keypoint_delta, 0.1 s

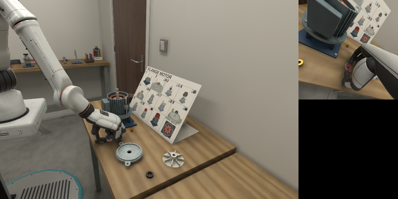R -167 515 653, 2 100 0, 95 -2 32, 15, tips 24 39 154, 25 91 156, 9 61 95, -14 57 84, -30 58 76. Base. Camera 512, 1 41 91, 100 -3 0

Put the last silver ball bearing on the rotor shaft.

R501501500513499505484499495t500504500i500497500m501500496r499501496l500501497 B500500500
